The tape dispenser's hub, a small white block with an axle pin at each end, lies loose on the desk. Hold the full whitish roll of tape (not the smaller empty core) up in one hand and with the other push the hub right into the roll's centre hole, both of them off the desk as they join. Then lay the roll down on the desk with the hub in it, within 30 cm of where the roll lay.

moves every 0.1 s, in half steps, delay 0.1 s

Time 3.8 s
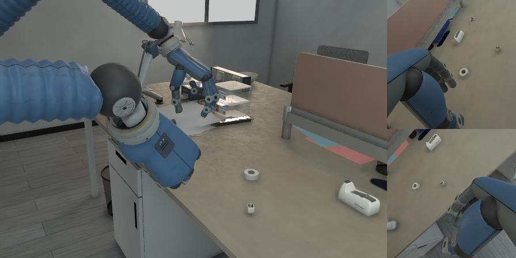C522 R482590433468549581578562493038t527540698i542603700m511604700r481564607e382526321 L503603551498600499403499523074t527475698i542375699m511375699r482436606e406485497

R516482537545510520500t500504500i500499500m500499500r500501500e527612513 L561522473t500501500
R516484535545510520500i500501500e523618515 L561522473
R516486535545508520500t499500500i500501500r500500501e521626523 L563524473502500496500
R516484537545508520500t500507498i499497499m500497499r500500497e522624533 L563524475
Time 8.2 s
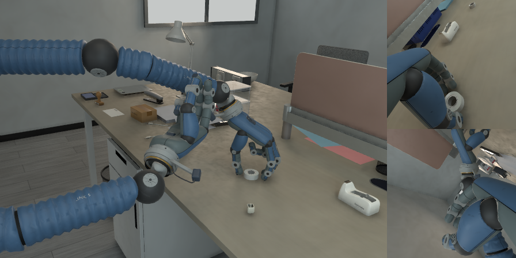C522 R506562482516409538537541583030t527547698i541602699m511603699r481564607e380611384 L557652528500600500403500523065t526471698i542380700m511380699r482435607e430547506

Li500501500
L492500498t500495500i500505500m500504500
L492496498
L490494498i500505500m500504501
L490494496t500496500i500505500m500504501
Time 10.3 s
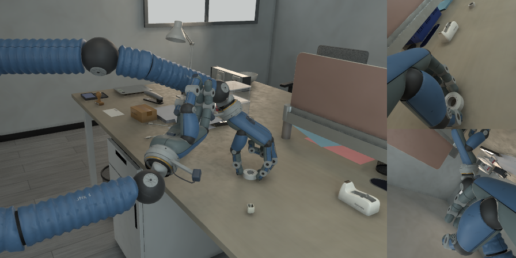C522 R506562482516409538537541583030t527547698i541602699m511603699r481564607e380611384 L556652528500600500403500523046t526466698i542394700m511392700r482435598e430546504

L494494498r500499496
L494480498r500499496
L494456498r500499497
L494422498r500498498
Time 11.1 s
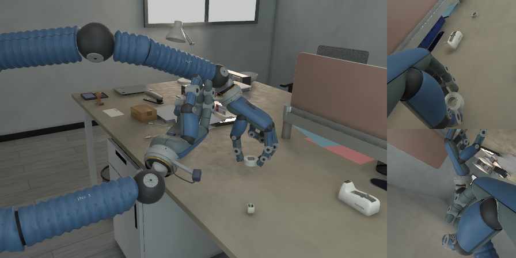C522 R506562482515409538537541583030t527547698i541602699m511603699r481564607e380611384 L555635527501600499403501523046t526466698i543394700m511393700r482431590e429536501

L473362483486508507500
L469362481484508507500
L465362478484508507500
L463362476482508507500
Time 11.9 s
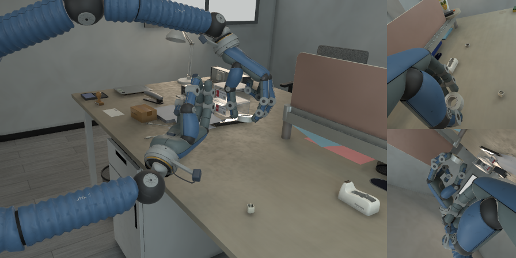C522 R506562482515409538537541583030t527547698i541602699m511603699r481564607e380611384 L546592520495598483405500531046t526466698i543394700m511393700r482431590e422511504

L463366474482508507500
L463364474482508507500
L463364474482508507500
L463366474482508507500
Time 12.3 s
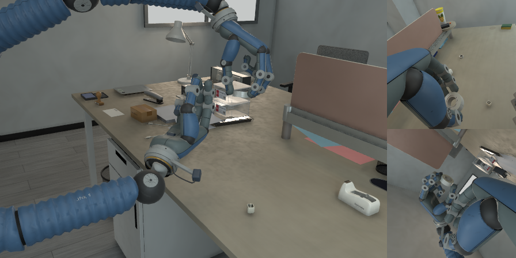C522 R506562482515409538537541583030t527547698i541602699m511603699r481564607e380611384 L540570515491596474406501535046t526466698i543394700m511393700r482431590e418502507

L461368472482508507500
L450378464484508507500
L436390453486508505500
L423416440488506505500e465448474
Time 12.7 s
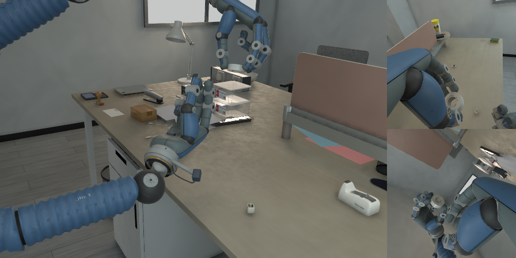C522 R506562483516409538537541583030t527547698i541602699m511603699r481564607e380611384 L534549510487593466408501539046t526466698i543394700m511393700r482431590e415496512

L411444430
L406472426
L409496430
L419508438
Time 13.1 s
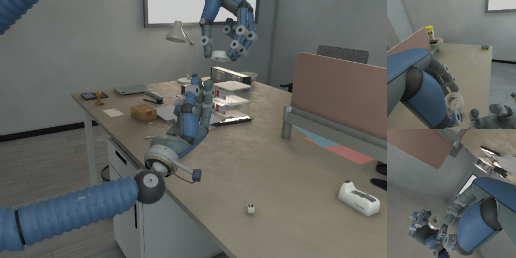C522 R505562482515409537537540583030t527547698i541602699m511603699r481564607e380611384 L520540499486591462408503540046t526466698i543394700m511393700r482431590e405482501

L433512449
L450514458
L469522469
L481530477
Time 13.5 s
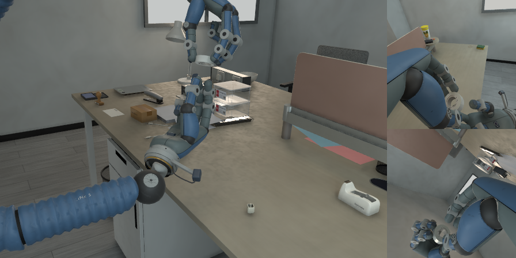C522 R506562482515409538537541583030t527547698i541602699m511603699r481564607e380610384 L510543491486591462408503540046t526466698i543394700m511393699r482431590e395474489

L489532483
L491524486
L494512490
hold
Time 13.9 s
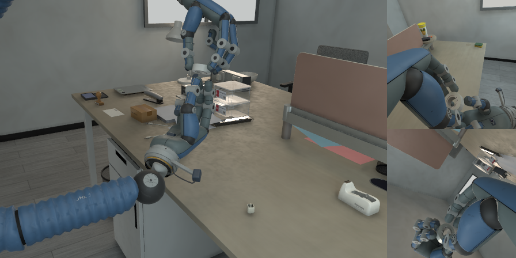C522 R506562482516409538537541583030t527547698i541602699m511603699r481564607e380611384 L508548489485591462409501541046t526466698i543394700m511393699r482431590e395475486

hold
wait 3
L494494498
L494492498
hold
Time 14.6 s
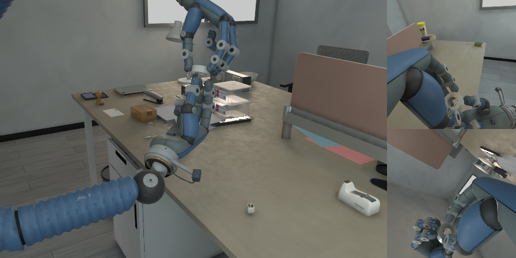C522 R506562482516409538537541583030t527547698i541602699m511603699r481564607e380611384 L508549488484591462409501541046t526466698i543394700m511393699r482431590e395475485

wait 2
L496496496
L498500496
L502504494
L502506494
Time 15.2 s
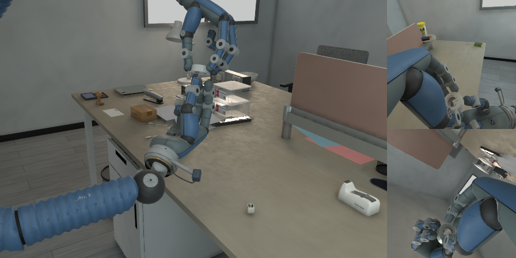C522 R506562482516409538537541583030t527547698i541602699m511603699r481564607e380611384 L508548488484591462409501541046t526466698i543394700m511393699r482431590e395475485

L500508492
L496506492
L494506492
L494504494
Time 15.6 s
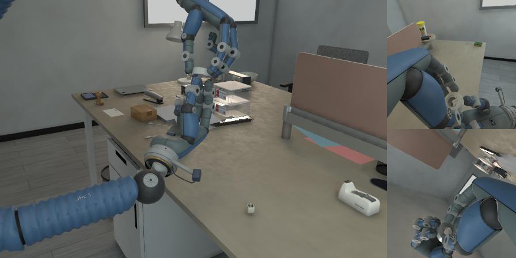C522 R506562482516409538537541583030t527547698i541602699m511603699r481564607e380611384 L508550487484591462409501541046t526466698i543394700m511393699r482431590e395476484

L496502496502500500500
L496502496
hold
hold
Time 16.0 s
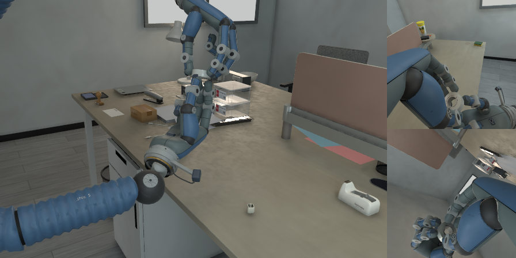C522 R506563482516409538537541583030t527547698i541602699m511603699r481564607e380611384 L508551487484592463409501541046t526466698i543394700m511393699r482431590e395476484

hold
Rt500505500i500496500
hold
Rt500505500i500496500
Rt500505500i500501500
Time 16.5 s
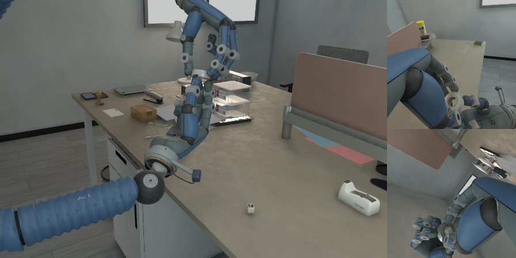C522 R506563482516409538537541583027t527549698i542601700m511603699r481564607e380611384 L508551487484592463409501541046t526466698i543394700m511393699r482431590e395476483

Rt500505499i500497500m500498500r500501499
Rt501510497i499494499m499495499r500500496
Rt501514496i499492498m499492498r500500495
Ri499491497r500500495
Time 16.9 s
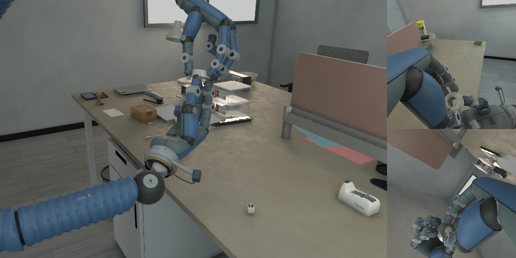C522 R506563482516409538537541583023t527552698i542601700m511601699r481565605e380611384 L508551487484592463409501541046t526466698i543395700m511393700r482431590e395476484

Rr500500495
Rt501511497r500501495
Rm500499500r500501496
Rr500501496
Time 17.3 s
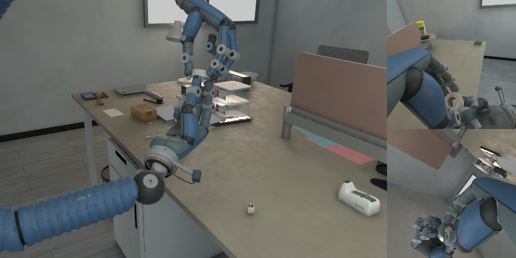C522 R506563482516409538537541583018t526554697i542601700m510596698r481565598e380611384 L508551487484592463409501541046t525466698i543395700m511393700r482431590e395476484

Rr500501496
Rt501512497r500501496
Rr500501497
Ri498490498r500502498
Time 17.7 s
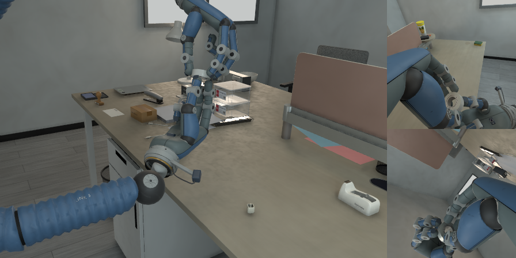C522 R506563482516409538537541583017t526554697i543601700m510595698r481566593e380611384 L508551487484592463409501541046t525466698i543395700m511393700r482431590e395476484

Rm500499500r500502498 Li498508498
hold
Rt502512497i498489497
Rm500499500
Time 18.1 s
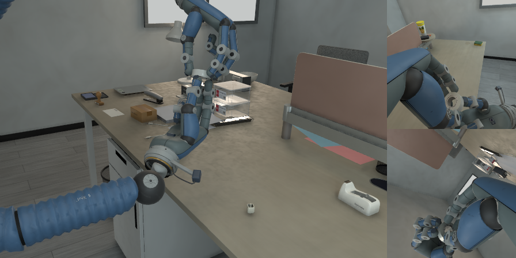C522 R506563482516409538537541583016t526555698i542601701m510594698r481569590e380611384 L508551487484592463409501541046t524466698i542395700m511393699r482431590e395476484

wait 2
Rt501511497
Rt501507498i499492497m500502500r500499504
Rt501499499i499497498m501506501r500498508
Rt500493500i499501499m501508502r500496515
Rt500493501
Rt500493501m500504502r500499508
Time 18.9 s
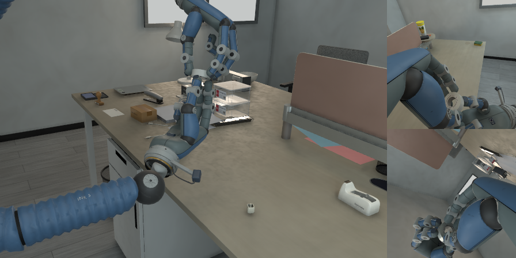C522 R506563482516409538537541583020t526553697i542601700m511598698r481566599e380611384 L508551487484592463409501541046t525466698i542395700m511393700r482431590e395476484

Rm500504502
Rt500496500m500504501r500500501
Rm500504501 L496498498
hold
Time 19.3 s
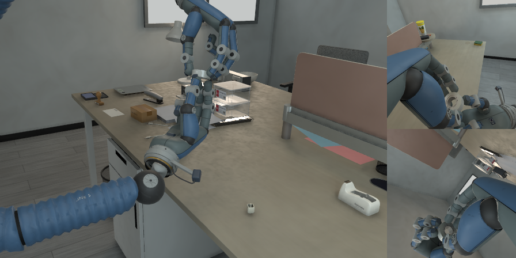C522 R506562482515409538537541583029t526546698i541602700m511601699r481565607e380611384 L508551487484592463409500541046t525466698i542395700m511393699r482431590e395476483

Rt501504500i500497500m500499501
Rt501505499i500497499m500499500r500500499 L496498498
Rt501509498i500495499m500497499r500500495
Rt501512497i499494498m500495498
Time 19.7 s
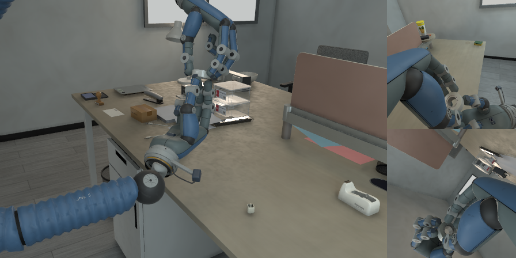C522 R506562482515409538537541583027t526548698i541601700m511601699r481564607e380611384 L508551487484592463409500541046t526466698i542395700m511393699r482431590e395476483

Rr500500495
Rt500504499i499495499m500499500r500500495
Rt500501500i500496499m500502501r500501495
Rr500501496 L496500498
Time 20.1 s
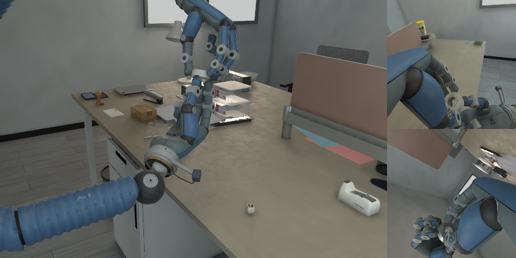C522 R506562482516409538537541583019t527553696i541601700m511596698r481565600e380611384 L508551487484592463409501541046t526466698i542395700m511393699r482431590e395476484

Rm500500501r500501496 L496502498
Rt500503500i499495499m500499500r500501496 L496504496
Rt501504499r500501496 L496506496
Rt501506499i499494499m500498500r500502497 L496508494
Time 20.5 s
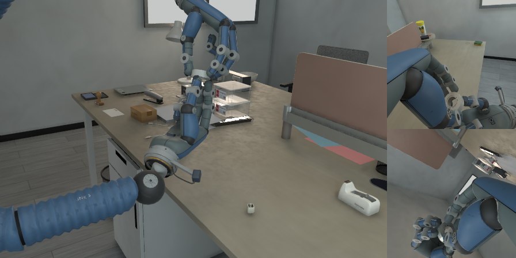C522 R506563482516409538537541583020t527553697i542600700m511597698r481566594e380611384 L508551487484592463409501541046t526466698i542395700m511393699r482431590e395476484

Rt500498501i500498500m500502501r500498514 L494508494
Rt500497502m500503502
Rt500497501m500504502r500498510
Rt500497501i500498499m500504502r500500503
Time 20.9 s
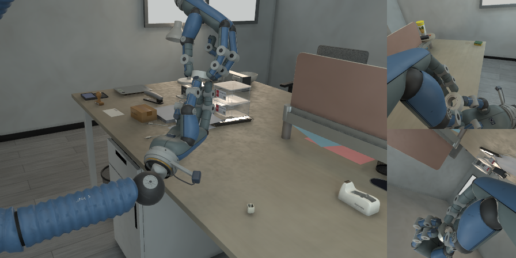C522 R506563482516409538537541583019t526553698i542600700m511596698r482564604e380611384 L508552487484592463409501541046t526466698i542395700m511393699r482431590e395476483

Ri500498499m501505502
Rt500496501i499497499
Rm501506502
R494496498 L496496498
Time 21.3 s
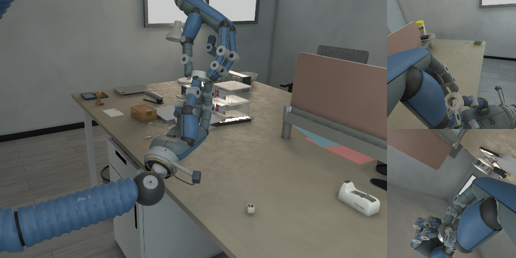C522 R506563482516409538537541583021t526552698i542600700m511597699r482564607e380611384 L508552486484592463409501541046t526465698i542395700m511393699r482431590e395476483

Rm500505502
Rm500505502
Ri500496499m500503502
R496494496
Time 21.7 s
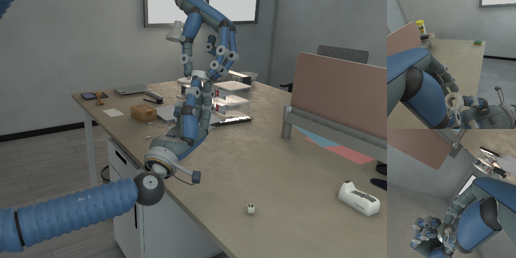C522 R505563482515409538537541583025t526549699i542600700m511601700r482564607e380611384 L508552486484592463409500541046t526466698i542395700m511393699r482431590e395476483

Rt500490499i500505499m500510501
Rt500489499i500509500m500511500
Rt500494500 L496496500
Rt500501500m499505500 L498496500
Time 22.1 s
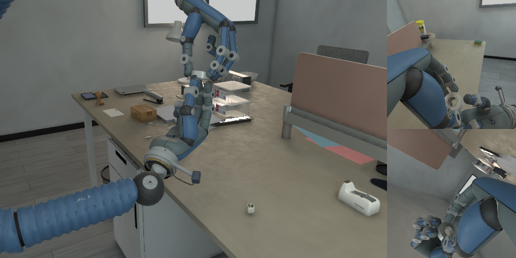C522 R505563482515409538537541583041t526540698i542605699m511610701r482564607e380611384 L508552487484592463409500541046t526466698i542395700m511393699r482431590e395476483

Rm500497499
Rm500495499 L498498500
Rm500495499
L496500498
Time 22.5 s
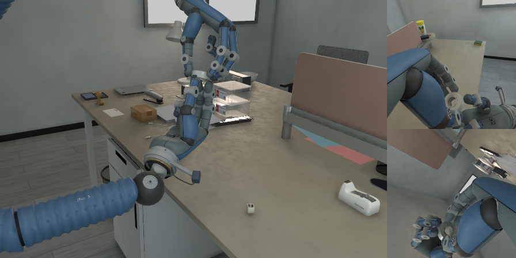C522 R505563482516409538537541583039t526542698i542606699m511609700r482564607e380611384 L508552487484592463409501541046t526466698i542395700m511393699r482431590e395476483

L496502496
Rm500497499 L496504496
hold
Rm500497500
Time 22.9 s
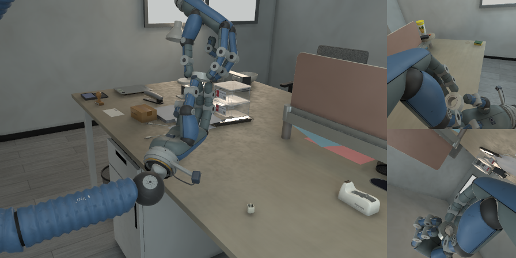C522 R505563482516409538537541583039t526542698i542606699m511609700r482564607e380611384 L508553487484592463409501541046t526466698i542395700m511393699r482431590e395476483

Ri500501501 L496500498
Rm500496500
Rm500496499
hold
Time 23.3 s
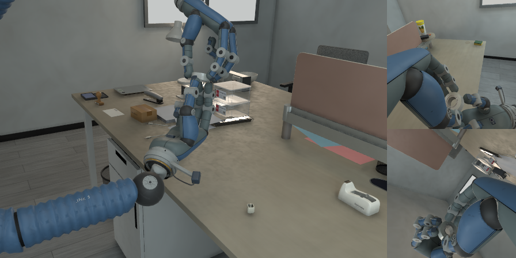C522 R505564482516409538537541583039t526542698i542607700m511608700r482564607e380611384 L508553487484592463409501541046t527466698i542395700m511393699r482431590e395476483

L496498498
hold
Ri500501500m500496498
hold
Rt500501500
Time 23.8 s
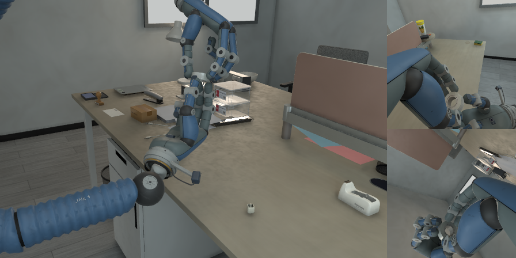C522 R505564482516409538537541583039t526542698i542607700m511608700r482564607e380611384 L508553486484592463409501541046t527466698i542395700m511393699r482431590e395476483

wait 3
Ri500500499m500495499
hold
hold
Rt500502500
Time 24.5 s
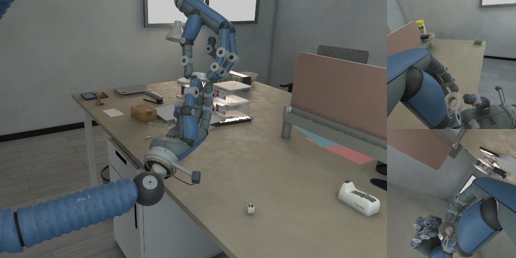C522 R505564482516409538537541583039t526542698i542607699m511607700r482564607e380611384 L508553486484592463409501541046t527466698i542395700m511393699r482431590e395476483

Ri500500501
hold
Ri500494500m500498499
Rt500504499i500499499 L496500498
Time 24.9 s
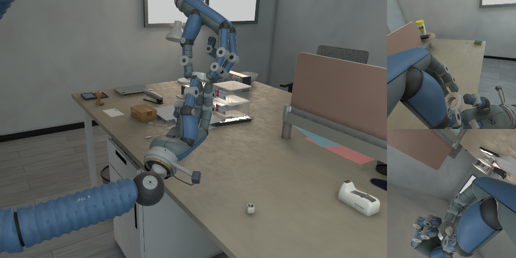C522 R505564482516409538537541583039t526542698i542607700m511607700r482564607e380611384 L508553486484592463409501541046t527466698i542395700m511393699r482431590e395476483

Rt500507499i500498499m500496499r500501497
Rt501508498i499498499r500500495
Rt501508499i499497500m500495499r500500495
Rt501508498m500494498r500500495
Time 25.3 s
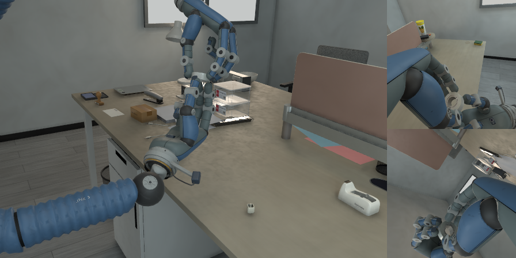C522 R505564482516409538537541583035t527546698i542605699m511608700r482565603e380611384 L508553486484592463409501541046t526466698i542395700m511393699r482431590e395476483

Rt500506499r500500495
Rt500505499i500498499r500501495
Rt500505499i500497499m500494498r500501496
Rr500501496
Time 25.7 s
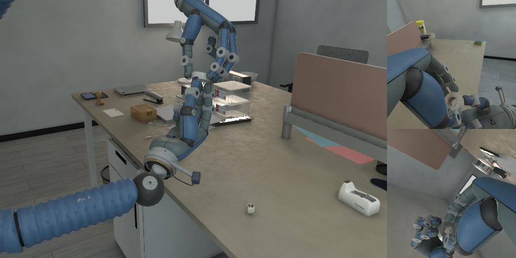C522 R505564482516409538537541583031t527549697i541604699m511607700r482565596e380611384 L508553486484592463409501541046t526466698i542395700m511393699r482431590e395476483

Rr500501496
Rr500501497
Rt500505499m500493498r500502498
Rr500502498
hold
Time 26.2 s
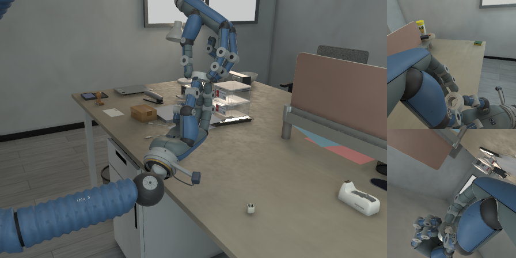C522 R505564482516409538537541583029t527550697i541603699m511607700r481568591e380611384 L508553486484591463409501541046t526466698i542395700m511393699r482431590e395476483

hold
Rt500505499i500498500
hold
R494488498t500506499
R494486496m500493498
R492484496i499498500m500492498
Rt500506498i499497499
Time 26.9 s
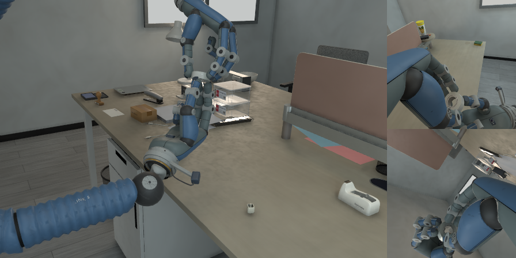C522 R505563482516409538537541583027t527551697i542602699m511607700r481569590e380612383 L508553486484591463409501541046t526466698i542395700m511393699r482431590e395476483

Rt500507498i499496499m499490497
hold
hold
Rm500491497 L496506498
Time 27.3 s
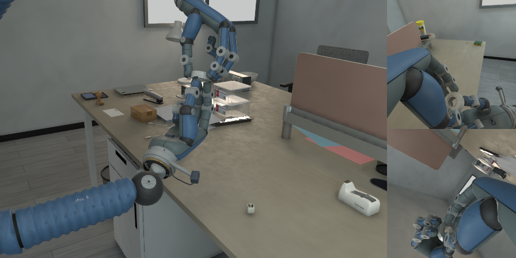C522 R505563482516409538537541583026t527552697i541602699m511607700r481569590e379612383 L508552486484591463409501541046t527466698i542395700m511393699r482431590e395476483

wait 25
L496504500t500486498i499507498m500505498
Lt500491499i499501499m500500499r500501504
L496502500t499499500i499492500m500492500r500504510
Lt499504500i500488500m500487500r500502510
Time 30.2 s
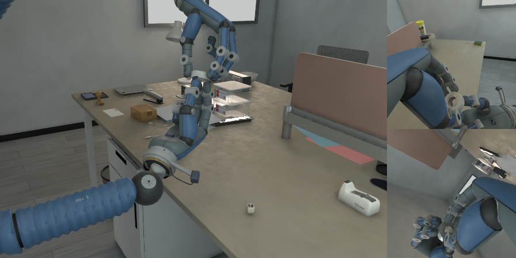C522 R505563482516409538537541583026t527552697i541602699m511607700r481569590e379612383 L508552486484591463409501541046t527466698i542394700m511393699r482432591e395476483

L498500500t499505500i500488500r500501509
L498494498i500492500r500501508
Rt500507498m500494498 Li499497500
Rt500506499i500498500
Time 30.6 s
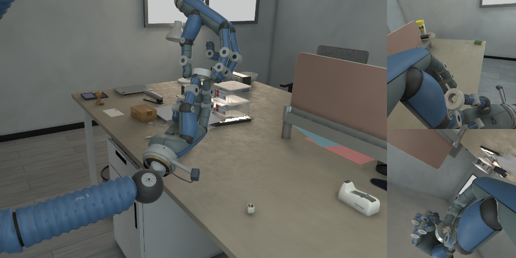C522 R505562482516409538537541583024t527552697i541601699m511603699r481569590e380612383 L508553487484592463409501541064t527470698i542380700m511380699r482435604e395476483

Rt500504499i500499500m500496499 Li500501500
hold
hold
hold
